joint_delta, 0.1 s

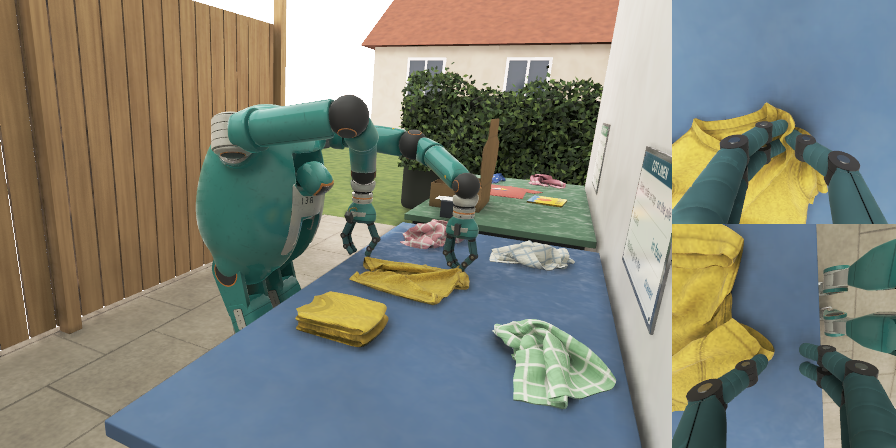R joints 112 26 -104 116 89 -58 -65, 294 24 866, 1 0 -100, -100 7 -1, 34, tips 0 -26 146, 12 25 146, -12 24 146. L joints 93 31 -89 60 -85 73 37, 574 96 849, 2 2 -100, 98 -19 1, 0, tips 0 10 146, 12 -3 148, -12 -4 147. Torso joints 478. Base. Camera 794 -1176 1290, -42 87 -26, 89 45 4

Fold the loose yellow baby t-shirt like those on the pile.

R506511514480529488417501t500500500i500500500m500500500 L499499500499500500499500t500474486i500522488m500519490 B500500500
